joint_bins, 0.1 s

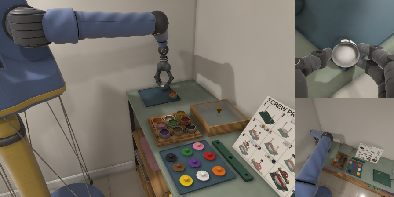R joints 86 12 -111 63 -68 6 32, 923 -45 62, 0 0 -100, -35 94 0, 44, tips 0 -34 176, 15 33 178, -15 33 178. Torso joints 874. Camera -100 -1161 749, 53 70 -47, 77 -63 -6

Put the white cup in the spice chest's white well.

133 133 126 138 128 129 133 50 128 128 128 128 128 128 128 128 128 128
